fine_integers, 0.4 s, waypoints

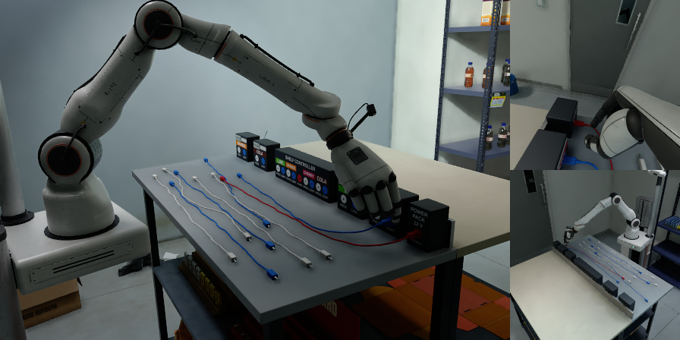R 626 -461 88, 37 -12 -92, -39 -92 -4, 7, tips 21 46 177, 22 87 178, 9 62 105, -14 57 93, -30 55 84. Base. Camera -206 -1062 492, 57 77 -28, 80 -61 -4
62558,-46143,8847,29773,-6146,6171,708,2138,4607,17668,2215,8688,17788,925,6201,10458,-1380,5743,9309,-3010,5537,8447,0,0,0

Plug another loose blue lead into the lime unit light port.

60055,-39313,10436,28096,-10323,5873,753,2111,4591,17643,2198,8665,17784,921,6210,10521,-1388,5786,9311,-2976,5543,8373,19,1,1
